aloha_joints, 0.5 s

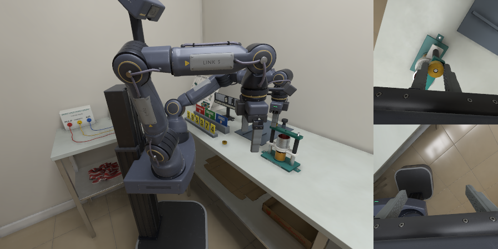R joints 18 -2 17 92 -19 89 0, 365 -317 314, 0 0 -100, 0 -100 0, 110. L joints -5 60 50 54 -57 95 -167, 579 22 191, 0 0 -100, 52 86 0, 27. Torso joints 522. Base. Camera 226 -788 588, -9 90 -43, 100 7 -6
[-0.079, 1.050, 0.871, 0.941, -0.991, 1.655, -2.921, 0.25, 0.309, -0.031, 0.300, 1.609, -0.339, 1.559, -0.005, 1.00, 0.522, 0.000, 0.000, 0.000]

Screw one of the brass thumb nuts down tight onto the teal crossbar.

[-0.077, 1.050, 0.873, 0.945, -0.992, 1.654, -2.941, 0.39, 0.309, -0.031, 0.300, 1.610, -0.340, 1.559, -0.005, 1.00, 0.522, 0.000, 0.000, 0.000]
